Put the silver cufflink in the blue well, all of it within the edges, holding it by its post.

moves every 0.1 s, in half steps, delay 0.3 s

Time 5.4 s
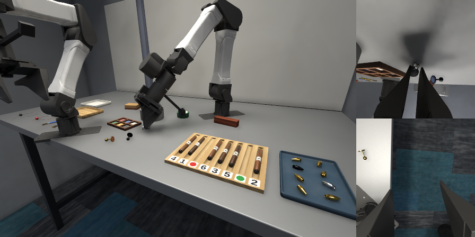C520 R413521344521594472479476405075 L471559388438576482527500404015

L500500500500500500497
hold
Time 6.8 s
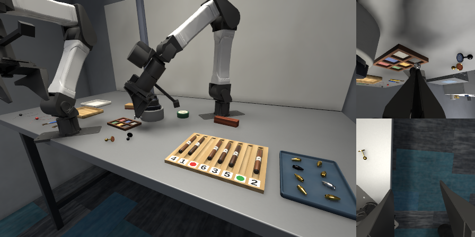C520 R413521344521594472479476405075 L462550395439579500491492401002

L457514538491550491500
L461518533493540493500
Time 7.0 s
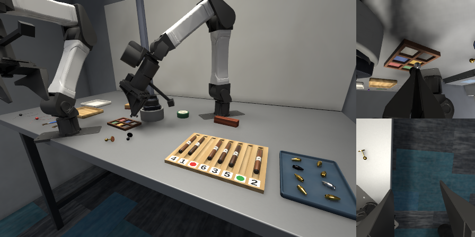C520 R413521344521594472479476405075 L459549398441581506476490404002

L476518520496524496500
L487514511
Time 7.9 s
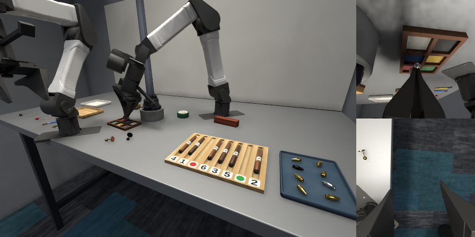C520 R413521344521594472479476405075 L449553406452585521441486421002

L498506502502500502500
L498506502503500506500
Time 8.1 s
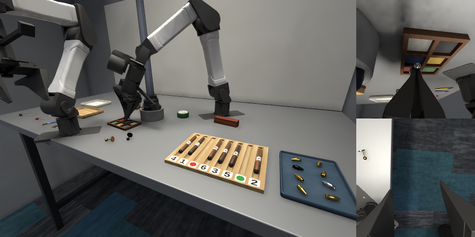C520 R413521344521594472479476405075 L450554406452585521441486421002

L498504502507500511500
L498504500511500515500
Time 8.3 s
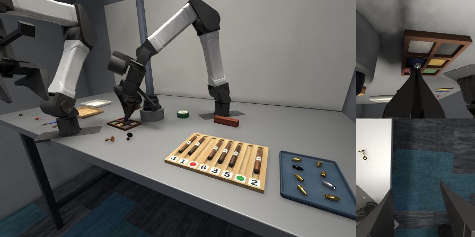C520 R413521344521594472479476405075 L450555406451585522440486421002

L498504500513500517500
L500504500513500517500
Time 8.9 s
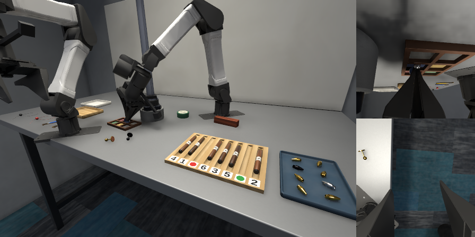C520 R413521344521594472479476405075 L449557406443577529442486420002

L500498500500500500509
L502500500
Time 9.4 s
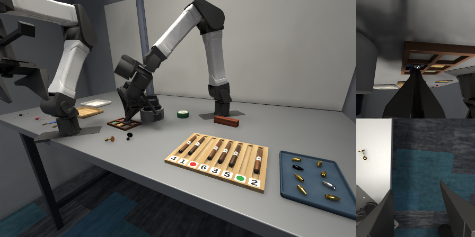C520 R413521344521594472479476405075 L449557406441575530442486420006

L502492498
L508482499
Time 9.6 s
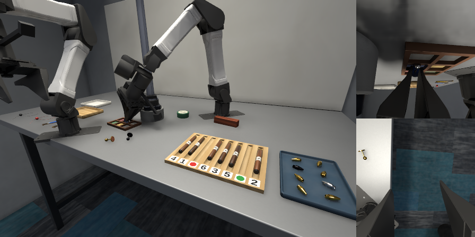C520 R413521344521594472479476405075 L450557406441575530442486420011

L516460495
L529438492502500500540
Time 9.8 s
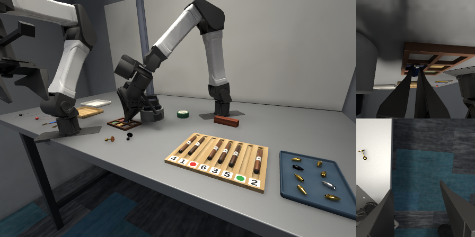C520 R413521344521594472479476405075 L450557406441575530442486419011

L543420490502500502540
L555414489500500500540
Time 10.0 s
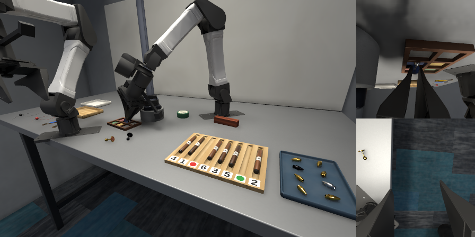C520 R413521344521594472479476405075 L451555406441575530442486419011

L551426488500500500530
L541448491
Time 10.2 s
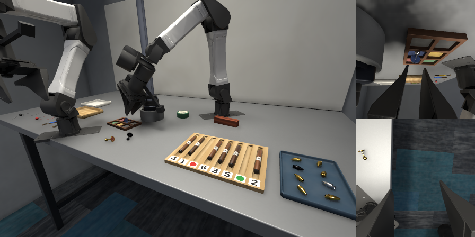C520 R413521344521594472479476405075 L454548405440574530442486419035

L522474496
L510488499
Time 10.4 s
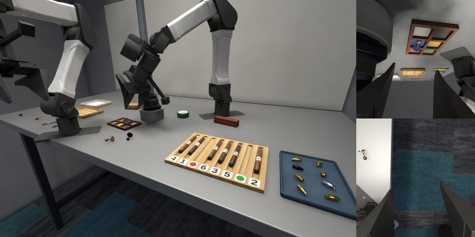C520 R413521344521594472479476405075 L459540404440574530442486419074

hold
hold
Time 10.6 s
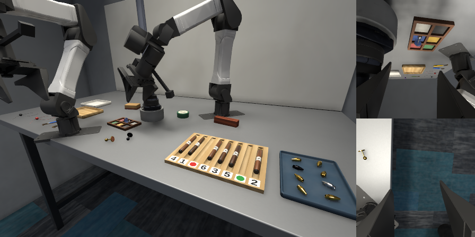C520 R413521344521594472479476405075 L462536403440574530443486419075

hold
hold
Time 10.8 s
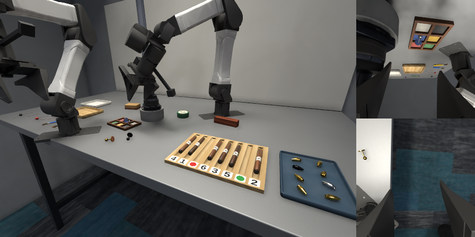C520 R413521344521594472479476405075 L463535403440574530443486419075

hold
hold
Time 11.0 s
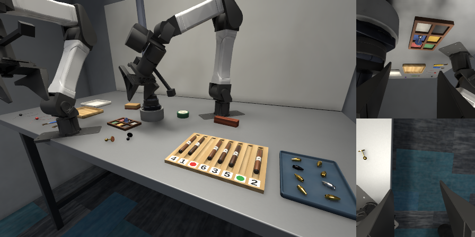C520 R413521344521594472479476405075 L463535403440574530443486419075

hold
hold
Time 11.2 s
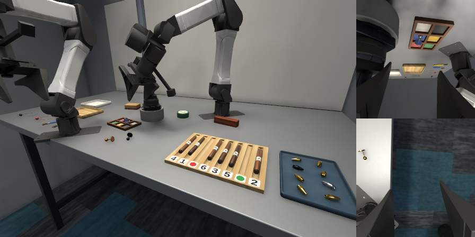C520 R413521344521594472479476405075 L463535403440574530443486419075

hold
hold
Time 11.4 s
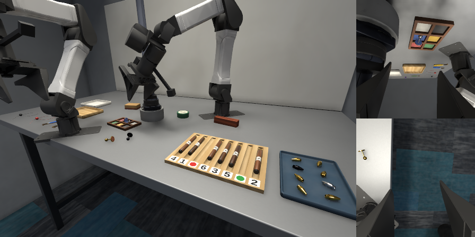C520 R413521344521594472479476405075 L463535403440574530443486419075

done
